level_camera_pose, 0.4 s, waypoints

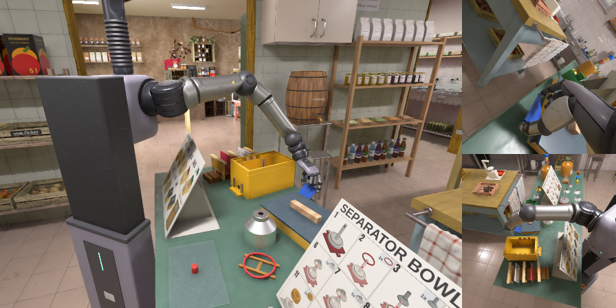R 311 453 856, 2 100 0, 51 -1 -86, 38, tips 13 5 104, 13 74 105, 5 37 57, -8 35 51. Base. Camera 517, 0 34 94, 100 1 0
R578613464502600500551499414038t500500500i500500500m500500500r500500500 B500500500

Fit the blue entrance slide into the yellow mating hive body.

R575612462502600500550499414023t501505500i500495500
